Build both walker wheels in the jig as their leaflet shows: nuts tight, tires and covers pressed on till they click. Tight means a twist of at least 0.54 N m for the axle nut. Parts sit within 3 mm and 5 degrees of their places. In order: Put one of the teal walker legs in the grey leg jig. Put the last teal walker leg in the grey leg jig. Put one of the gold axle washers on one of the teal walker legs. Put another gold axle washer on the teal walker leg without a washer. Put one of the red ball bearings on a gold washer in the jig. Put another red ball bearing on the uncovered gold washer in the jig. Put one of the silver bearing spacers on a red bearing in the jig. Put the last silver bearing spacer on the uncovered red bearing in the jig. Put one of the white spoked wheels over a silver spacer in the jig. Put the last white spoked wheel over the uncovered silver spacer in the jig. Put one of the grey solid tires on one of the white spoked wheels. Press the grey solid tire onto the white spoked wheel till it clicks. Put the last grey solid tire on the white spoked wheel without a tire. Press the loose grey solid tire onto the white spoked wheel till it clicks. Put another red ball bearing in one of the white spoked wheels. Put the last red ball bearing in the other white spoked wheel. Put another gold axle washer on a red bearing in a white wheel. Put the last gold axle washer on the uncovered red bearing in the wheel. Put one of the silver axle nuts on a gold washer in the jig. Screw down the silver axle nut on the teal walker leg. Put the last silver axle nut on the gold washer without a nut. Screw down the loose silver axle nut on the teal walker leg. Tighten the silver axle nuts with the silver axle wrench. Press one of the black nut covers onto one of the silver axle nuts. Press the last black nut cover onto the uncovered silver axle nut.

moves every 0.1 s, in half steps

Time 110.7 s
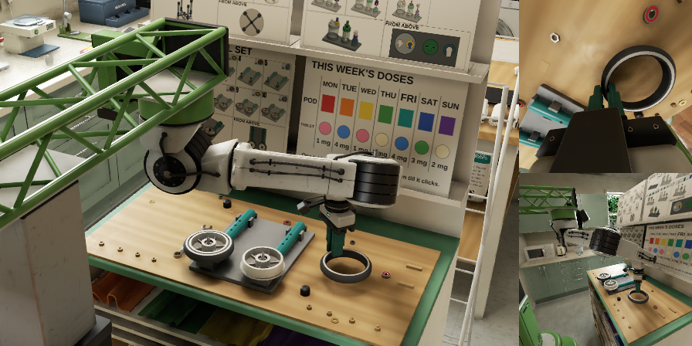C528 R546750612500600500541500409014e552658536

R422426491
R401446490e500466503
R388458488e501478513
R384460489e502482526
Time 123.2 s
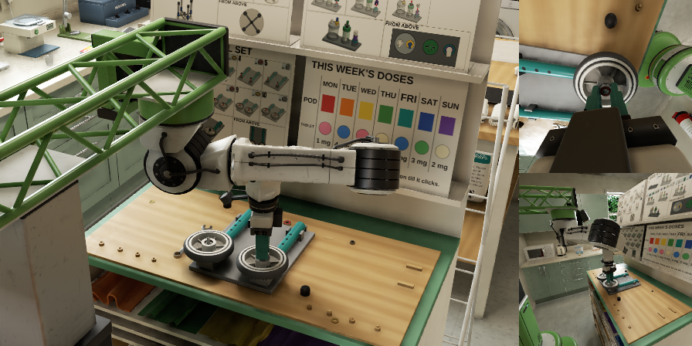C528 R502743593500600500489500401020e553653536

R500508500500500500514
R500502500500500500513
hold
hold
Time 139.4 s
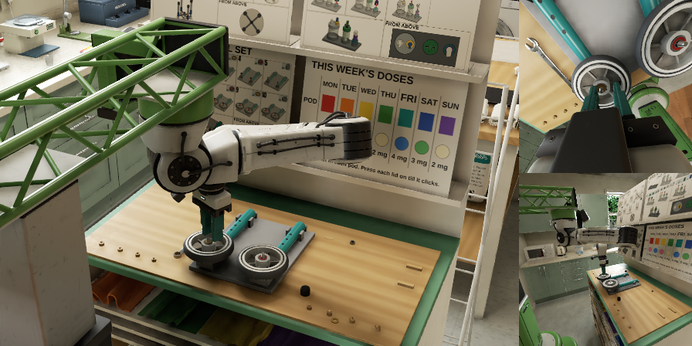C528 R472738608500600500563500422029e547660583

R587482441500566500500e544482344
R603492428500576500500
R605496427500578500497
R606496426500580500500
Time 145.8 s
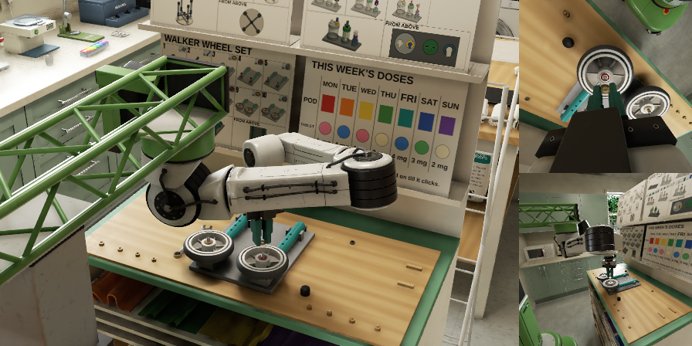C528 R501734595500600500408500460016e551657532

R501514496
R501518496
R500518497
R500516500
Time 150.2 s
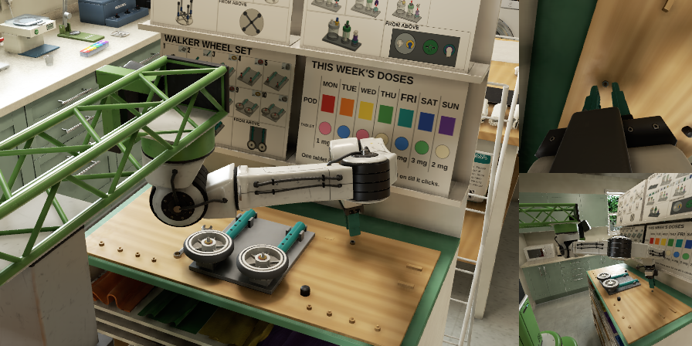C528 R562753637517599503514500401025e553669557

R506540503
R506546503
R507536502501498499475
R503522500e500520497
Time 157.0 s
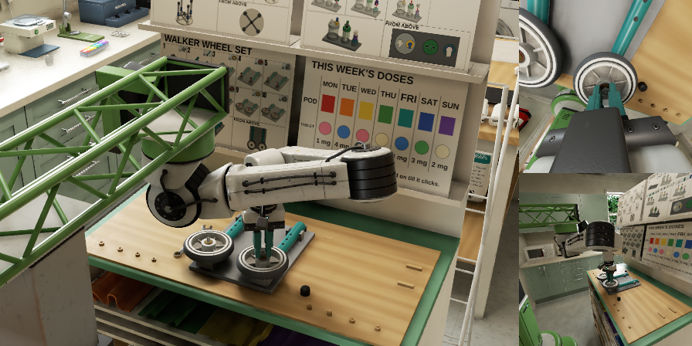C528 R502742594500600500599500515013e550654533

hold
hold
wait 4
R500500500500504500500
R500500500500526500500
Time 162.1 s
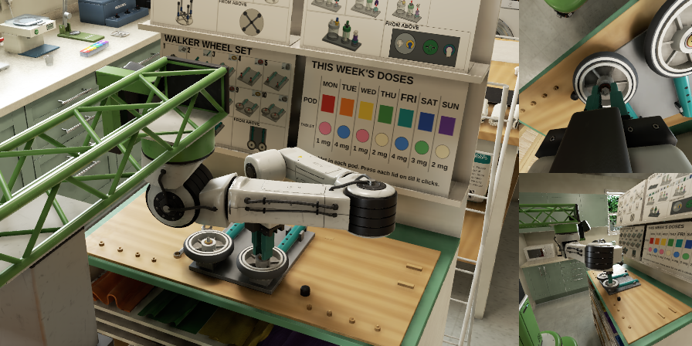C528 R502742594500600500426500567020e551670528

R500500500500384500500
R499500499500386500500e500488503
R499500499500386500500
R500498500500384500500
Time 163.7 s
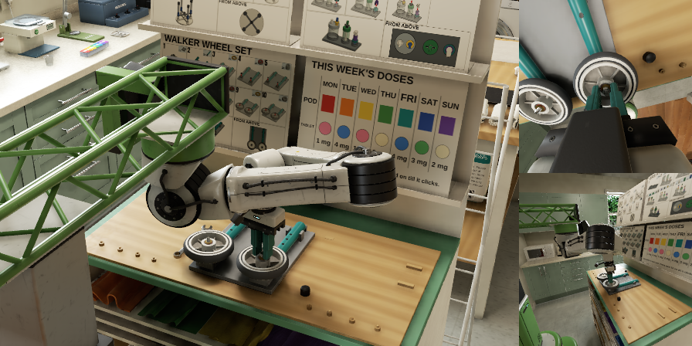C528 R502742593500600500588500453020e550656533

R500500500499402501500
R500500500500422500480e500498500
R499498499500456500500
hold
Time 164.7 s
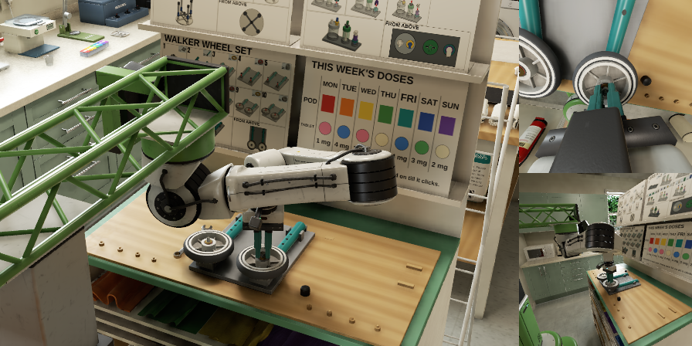C528 R502742593500600500600500495012e550655533

R500500500500556500500
R500500500500586500500
R500500500500608500500
R500500500500616500500
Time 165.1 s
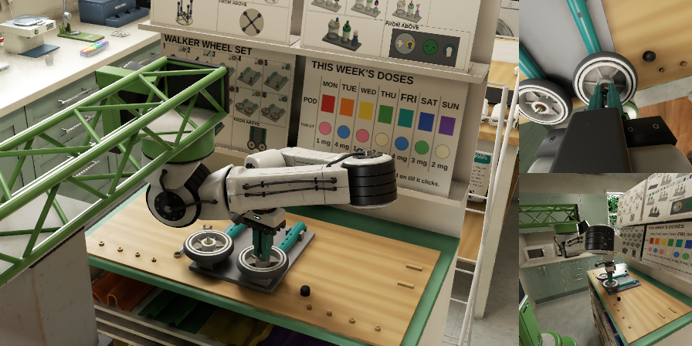C528 R502742593500600500575500434012e550657532

R500500500501618499500
R500500500500618500500e501518496
R500500500500620500500
R500500500500620500500
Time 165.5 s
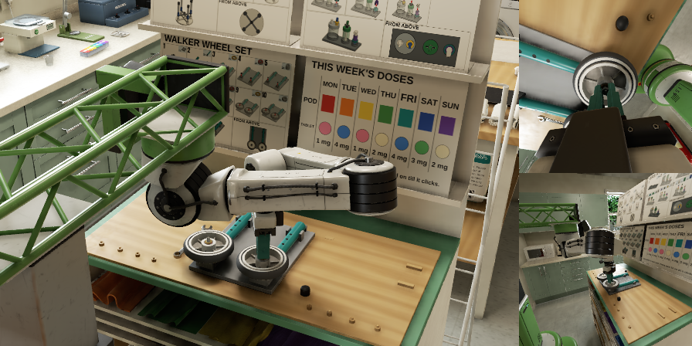C528 R502742593500600500509500400012e551660531

R500500500500618500500
R500500500500618500500
R500500500500618500500
R500500500500618500500
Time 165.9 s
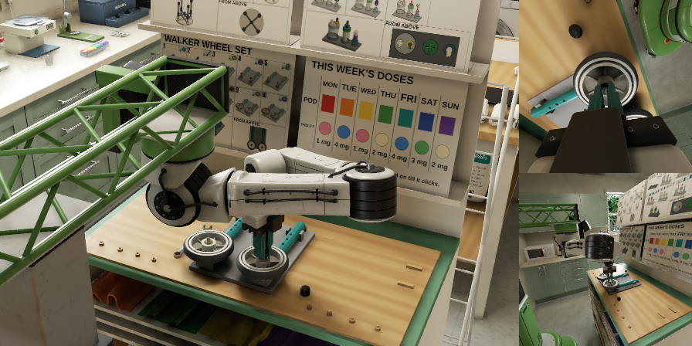C528 R502742593500600500430500428012e551663530

R500500500500620500500
R500500500500620500500e500522497
R500500500500618500500
R499500499500618500500
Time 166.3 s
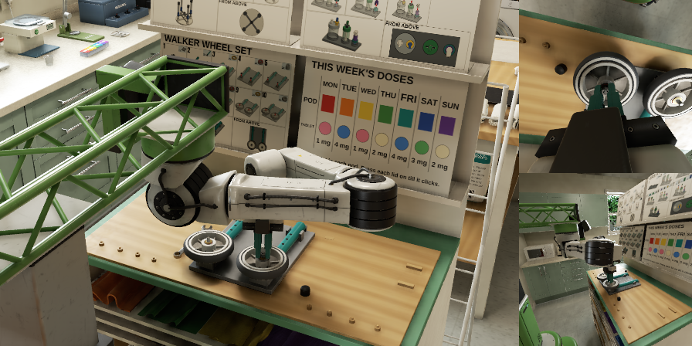C528 R502742594500600500402500518012e551667529

R499500499500618500500
R499500499500620500500
R499500499500620500500
R500500500500618500500
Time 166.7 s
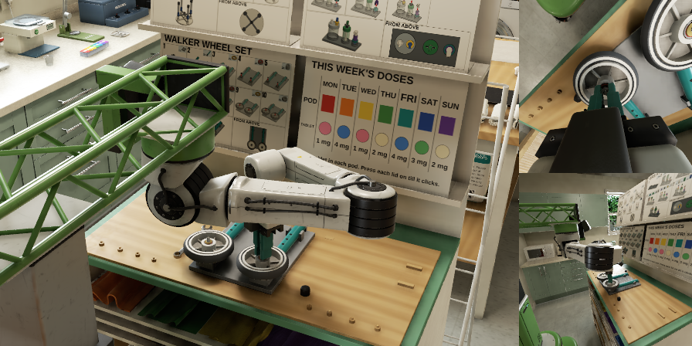C528 R502742593500600500450500587012e551671528

R500500500500618500500
R500500500500618500500
R500500500500616500500
R499500501500596500500
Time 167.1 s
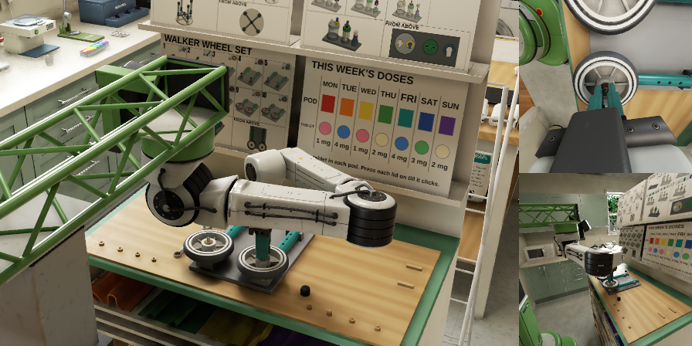C528 R502742593500600500531500595012e551675528

R499500501500568500515
R500500500501536499508
R500500500
R499500501500502500500
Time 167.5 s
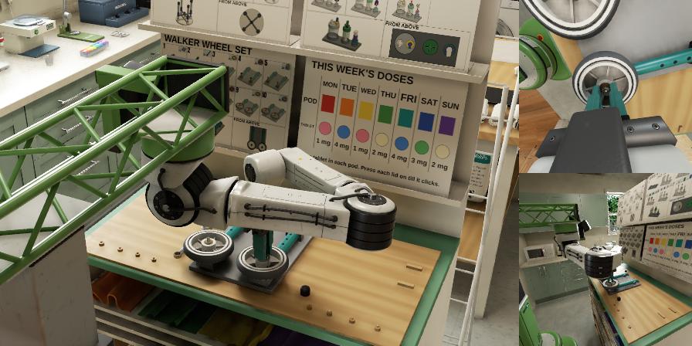C528 R502742593500600500553500585020e551677527

hold
hold
hold
hold
R501498499500464500500e500502494
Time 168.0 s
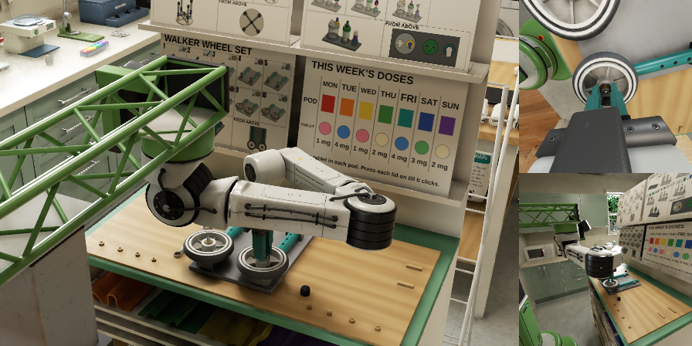C528 R502742594500600500553500585020e551677528

R501498499500428500500
R499500499500402500500
R497500500500390500500
R500500500500386500500
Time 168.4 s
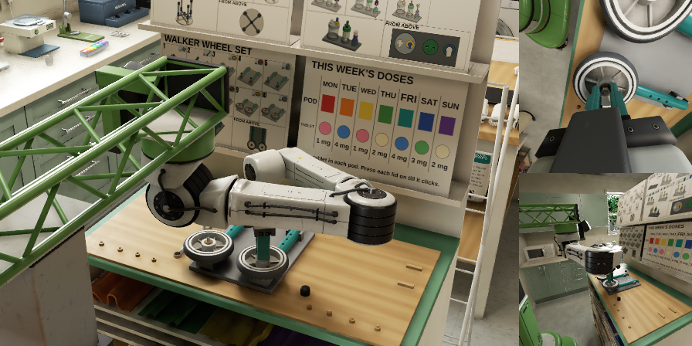C528 R502742594500600500480500598020e551674528

R500500500500386500500
R500500500500384500500
R500498500499384501500
R500498500500384500500
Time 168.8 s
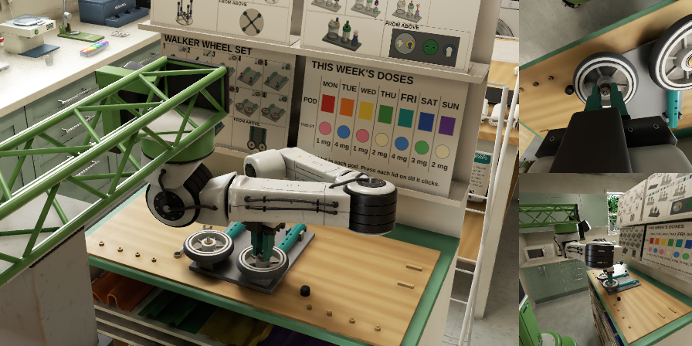C528 R502742594500600500413500550020e551669529

R500500500500384500500
R500500500500384500500e500490500
R500500500500386500500
R499498499500386500500
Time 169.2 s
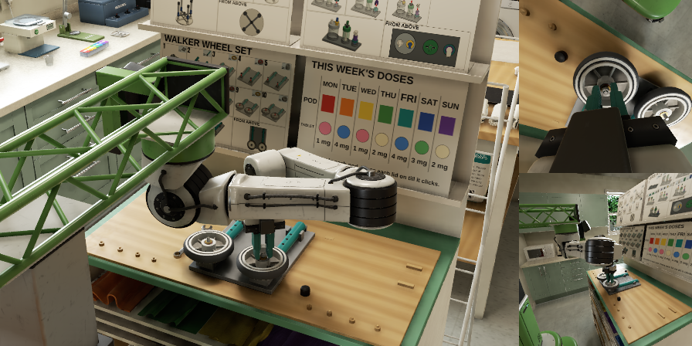C528 R502742593500600500405500469020e551666530

R499498499500384500500
R500500500500384500500
R500500500499384501500
R500498500499384501500
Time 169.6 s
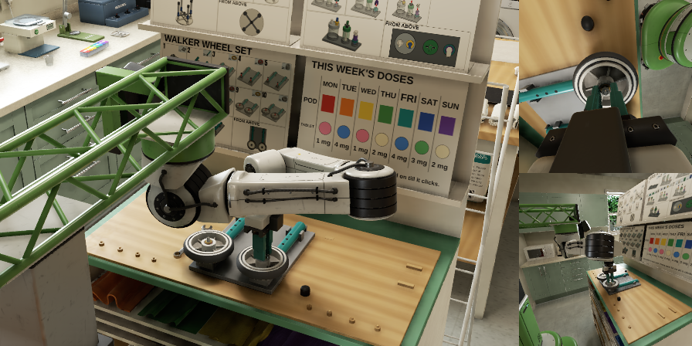C528 R502742593500600500461500408020e551662531

R500498500500384500500
R500500500500384500500
R500500500500386500500
R501500499500386500500
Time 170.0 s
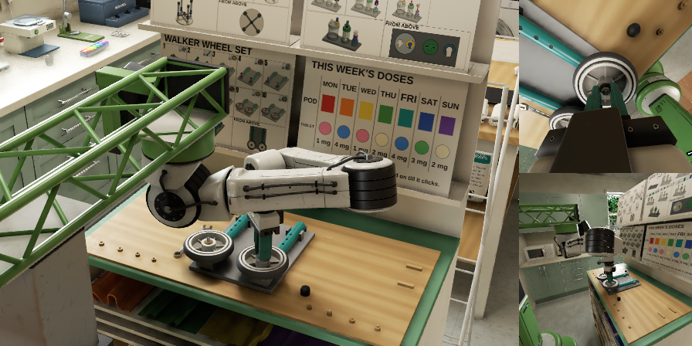C528 R502742593500600500542500409020e551659532

R500500500500384500500
R500500500500384500500
R500498500500388500500
R500498500500402500500
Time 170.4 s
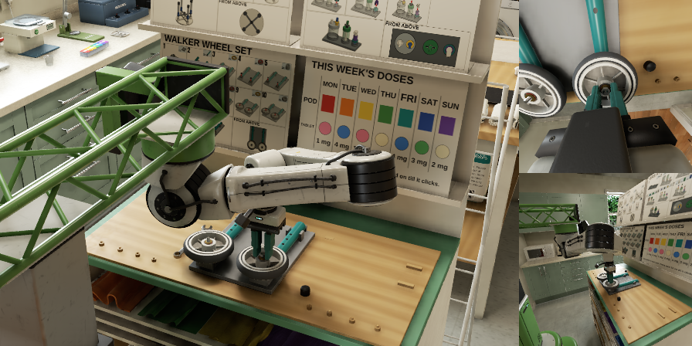C528 R502742593500600500595500470020e550656532

R500500500500422500480
R500500500500456500500
R500500500500484500500
hold
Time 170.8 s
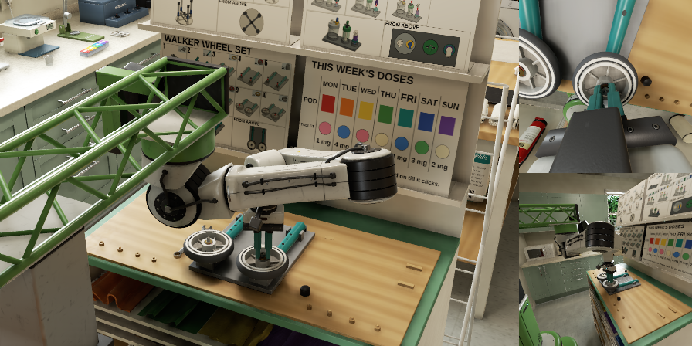C528 R502742593500600500600500497013e550654533

hold
hold
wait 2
R500498500500526500500
R500498500500558500500e503512494
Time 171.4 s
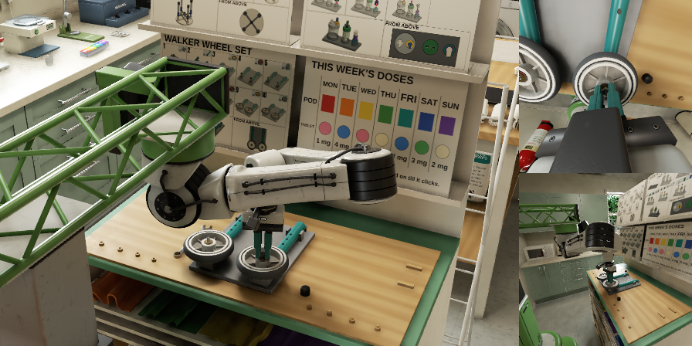C528 R502742593500600500599500484012e550655533

R500500500500586500500
R499500499500606500500
R500500500500616500500
R500500500500618500500
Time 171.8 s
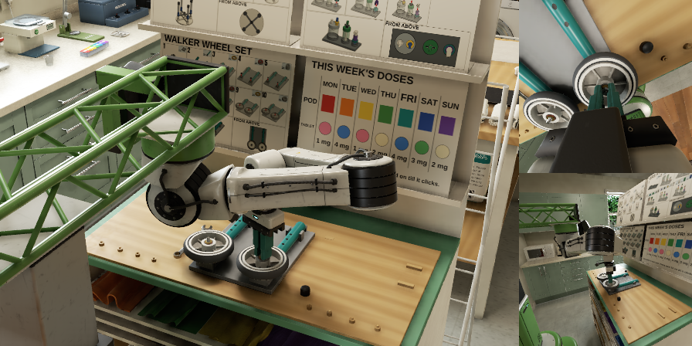C528 R502742593500600500568500427012e551658532

R500500500500620500500
R500500500500620500500
R500500500500618500500
R500500500500618500500
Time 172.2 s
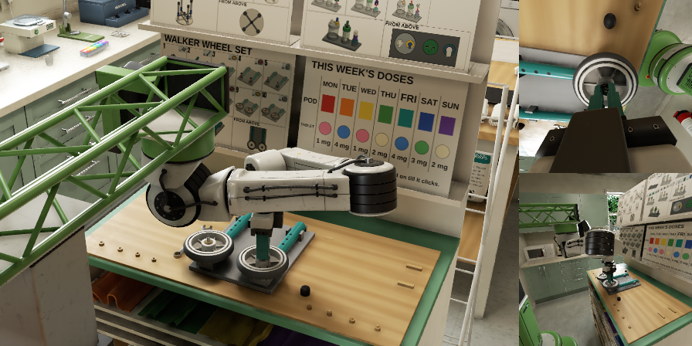C528 R502742593500600500477500403012e551660531

R500500500500618500500
R500500500500618500500e502520493
R500500500501620499500
R499500501501620499500
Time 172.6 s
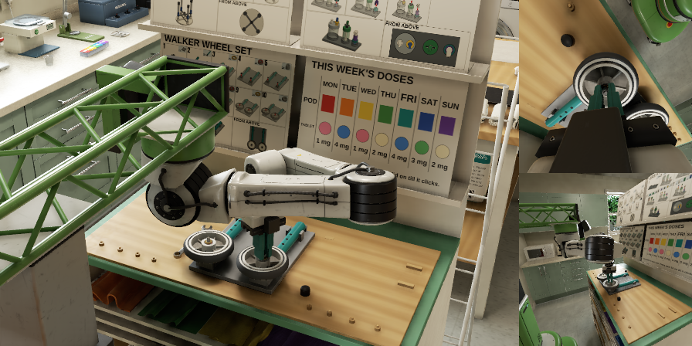C528 R502742593500600500416500445012e551664530

R499500501500618500500
R500500500500618500500
R500500500500618500500
R500500500500618500500
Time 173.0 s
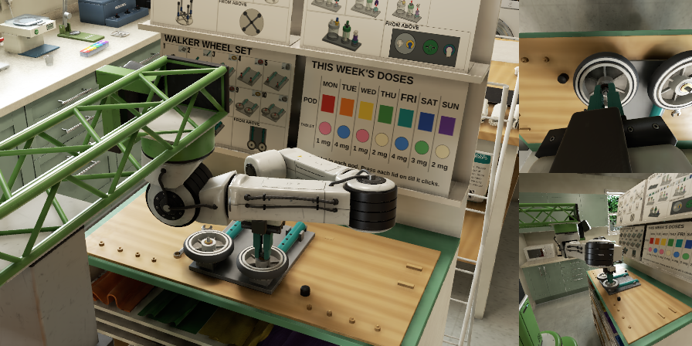C528 R502742593500600500408500538012e551668529

R500500500501620499500
R500500500501620499500
R500500500500618500500e500528494
R500500500500618500500
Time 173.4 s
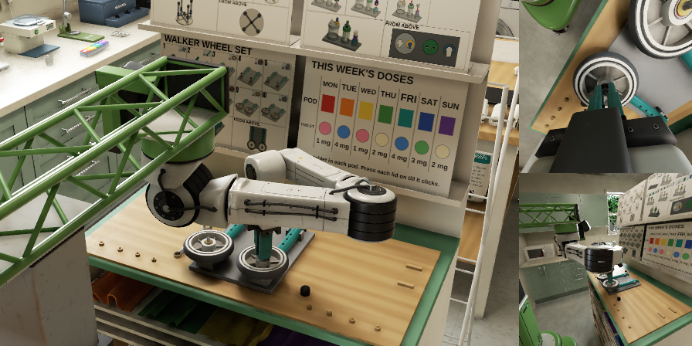C528 R502743593500600500470500595012e551672528

R500500500500620500500
R500500500500616500500
R500500500500594500500
R500498500500568500514
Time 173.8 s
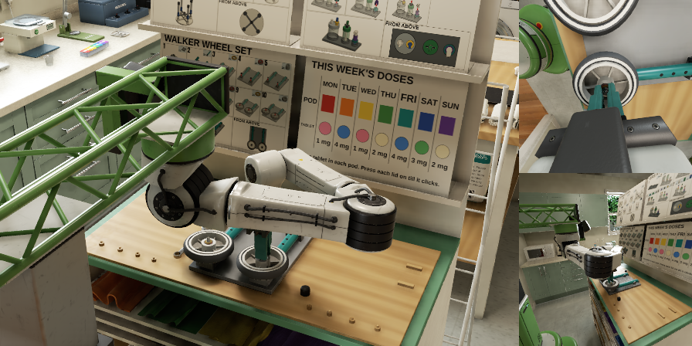C528 R502743593500600500543500590012e551677527

R500498500500538500508
hold
hold
hold
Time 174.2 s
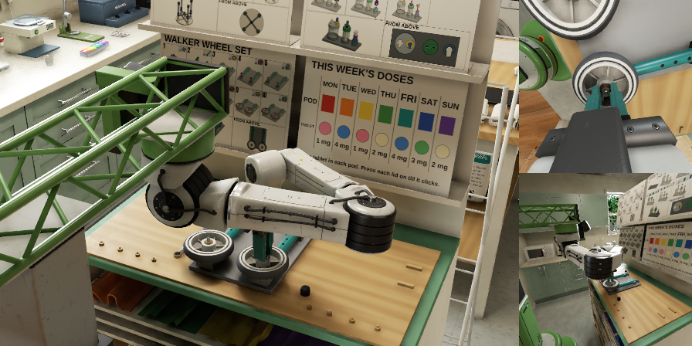C528 R502742593500600500553500585020e551678527

hold
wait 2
R500500500500464500500
R500500500500426500500
R500500500500402500500
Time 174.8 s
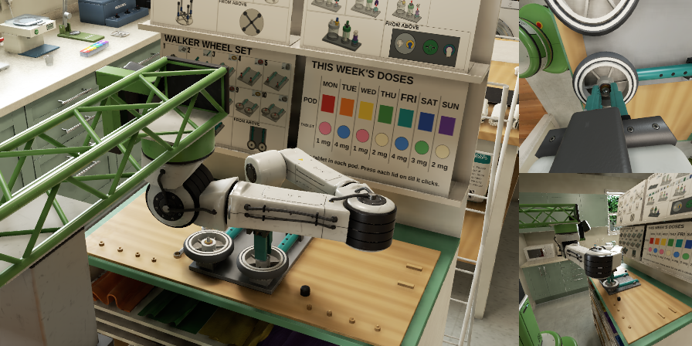C528 R502742593500600500529500596020e551676527

R500500500500392500500
R500500500500386500500
R500500500500384500500
R500498500500384500500
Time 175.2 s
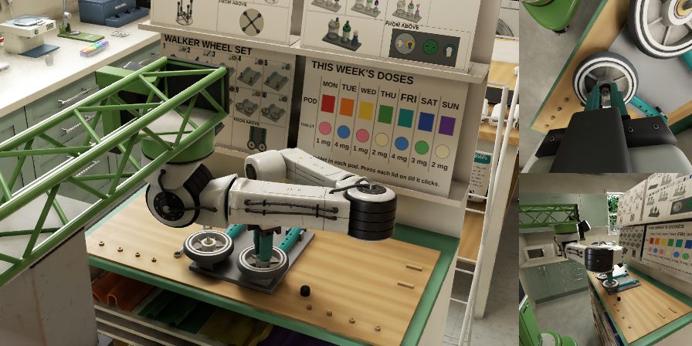C528 R502743593500600500450500587020e551671528

R500498500500386500500
R500500500500386500500
R499500499500384500500
R499498499500384500500e501486499
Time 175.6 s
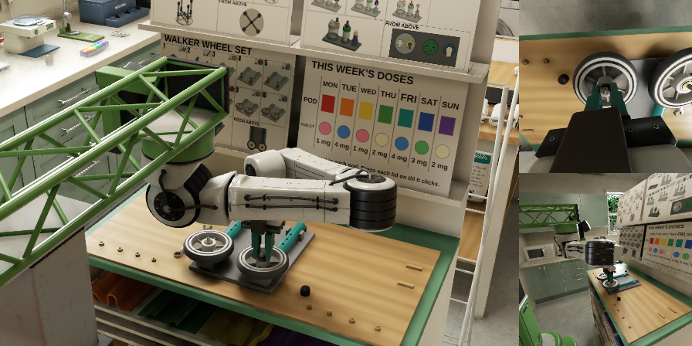C528 R502743594500600500405500531020e551667530

R500498500500384500500
R500500500500384500500
R500500500500384500500
R500500500500384500500
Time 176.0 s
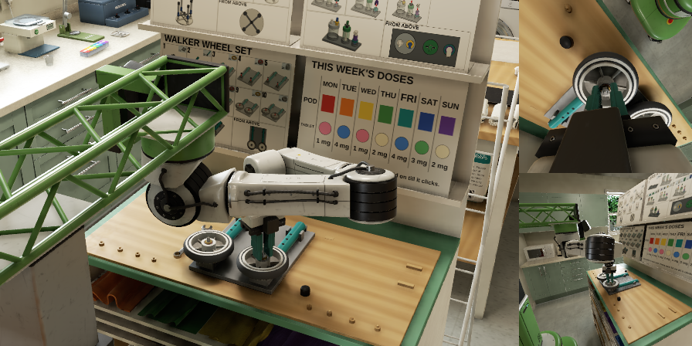C528 R502742593500600500420500440020e551663531

R500500500499386501500e499490504
R500500500499386501500
R500498500500384500500
R499498499500384500500
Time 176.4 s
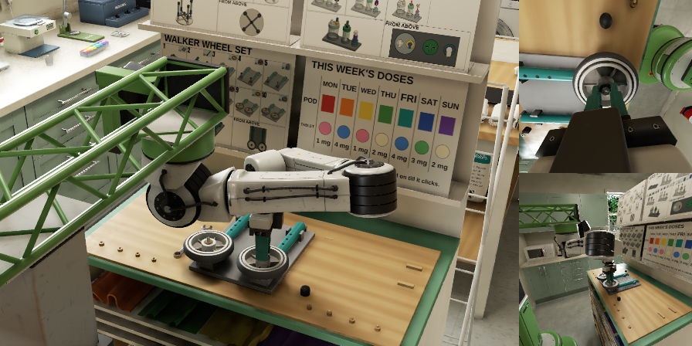C528 R502742593500600500491500400020e551660531

R499500499500384500500
R500500500500384500500
R500500500500384500500
R500500500500386500500
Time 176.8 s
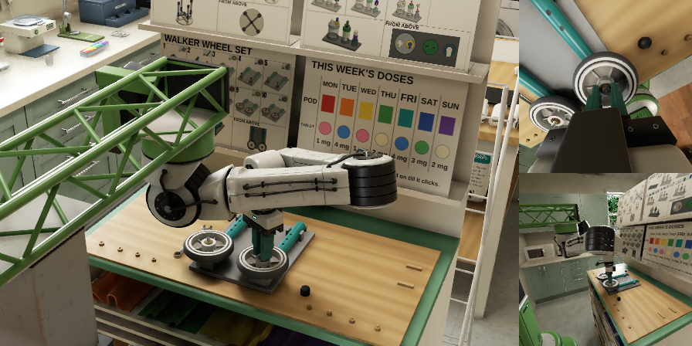C528 R502743593500600500561500421020e551657532

R500498500500388500500
R500498500500402500500e499494501
R500500500500422500480
R500500500500456500500
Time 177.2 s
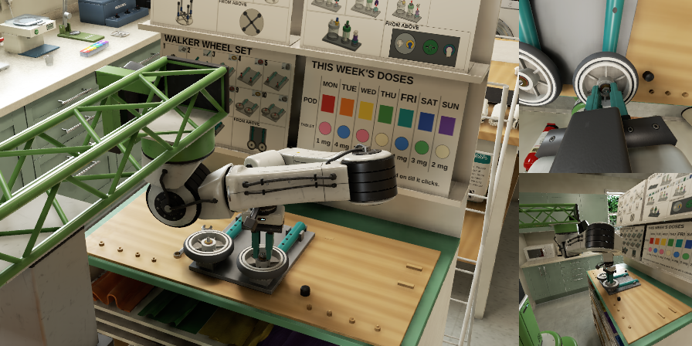C528 R502743593500600501600500490020e550655533

R500500500499484499500
hold
hold
hold
hold
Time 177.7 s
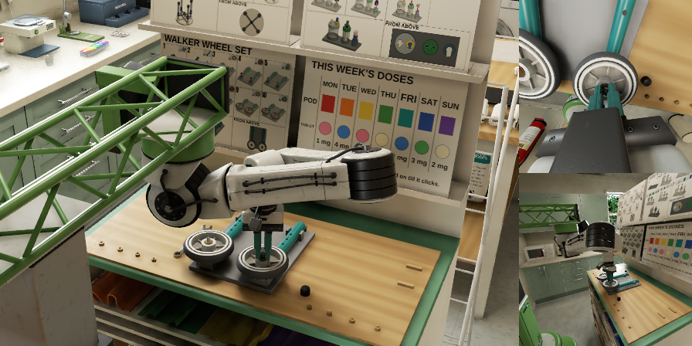C528 R502743593500600500600500497012e550655533

hold
R500500500500526500500
R500500500500558500500
R500500500500586500500
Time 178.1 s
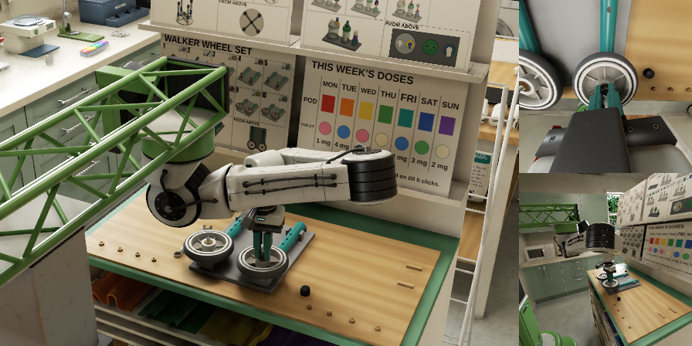C528 R502743593500600500595500470012e550655533

R500500500500606500500
R500500500500616500500
R500500500500618500500
R500500500501618501500
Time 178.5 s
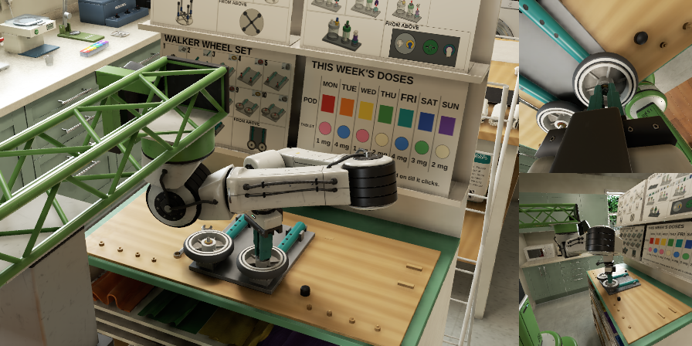C528 R502743593500600500551500414012e551658532

R500500500501620501500
R499500499500620500500
R499500499500618500500e501522496
R499500499500618500500
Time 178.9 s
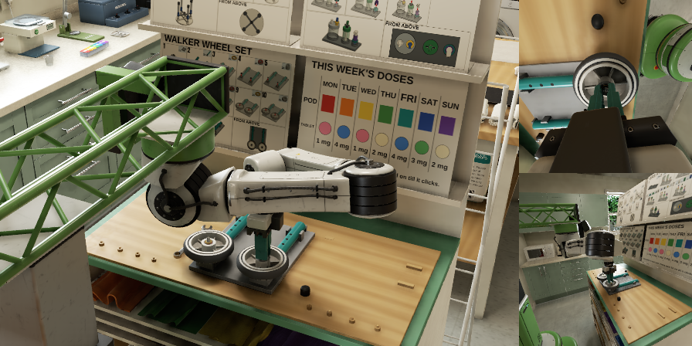C528 R502743593501600500467500406012e551661531

R497500500501620501500
R499500501501620501500
R500500500501618501500
R500500500500618500500
